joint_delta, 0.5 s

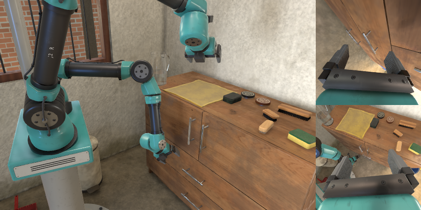R joints 4 11 104 37 34 94, 591 -298 838, 60 53 -60, 71 -69 10, 94. L joints -20 92 90 38 -48 39, 590 -40 197, 68 -2 -73, 66 -43 62, 93. Camera 94 -1041 1052, 35 84 -43, 92 -38 0

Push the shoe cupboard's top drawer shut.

done
